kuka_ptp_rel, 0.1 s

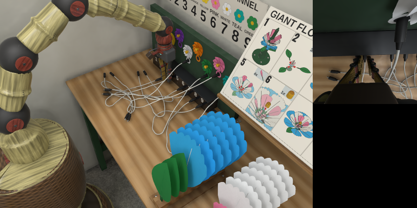R joints -8 27 24 75 0 50 4, 707 95 35, 6 0 -100, 8 -100 0, 14. Torso joints 71. Camera 179 -831 919, 32 63 -71, 88 -48 -4

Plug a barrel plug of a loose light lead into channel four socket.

PTP_REL {A1 0.02, A2 0.16, A3 -0.08, A4 -0.19, A5 0.00, A6 0.13, A7 -0.02}
GRIP(24.5)
